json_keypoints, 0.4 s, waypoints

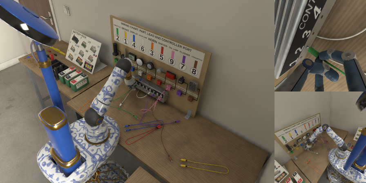R 599 189 61, 37 1 -93, -93 -1 -37, 14, tips 0 28 102, 8 1 134, -9 1 134. Base. Camera -415 -755 1236, 56 50 -66, 67 -74 1
{"arm": {"points": [554.2, 188.4, 172.6, 614.8, 189.2, 67.7, 583.0, 188.8, 54.9], "thumb": [0.0, 28.3, 102.3], "index": [8.5, 1.0, 134.1], "middle": [-8.5, 0.9, 134.0]}, "base": [0.0, 0.0, 0.000]}

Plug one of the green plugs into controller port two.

{"arm": {"points": [559.0, 188.8, 172.3, 613.3, 189.7, 64.8, 594.7, 189.4, 57.3], "thumb": [0.0, 28.4, 102.2], "index": [-4.2, 0.4, 126.2], "middle": [3.6, -1.4, 126.3]}, "base": [0.1, 0.0, 0.000]}
